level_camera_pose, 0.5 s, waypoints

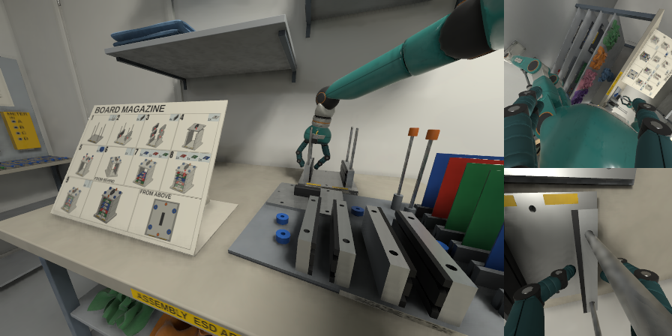R 221 163 624, -9 98 20, -91 -16 38, 34, tips 0 -26 145, 12 25 146, -12 25 147. L -242 141 -363, 21 58 79, -25 -75 62, 126, tips 0 75 145, 12 -74 147, -12 -74 147. Base. Head -46 16. Camera 226, 0 28 96, 100 0 0
R555541406491598520409484538034t500500500i500500500m500500500 L439535159521558579475425562126t500500500i500500500m500500500 B500500500 E500500

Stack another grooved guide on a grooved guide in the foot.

R556535406491598520409484538035t500500501i500501500m500499500
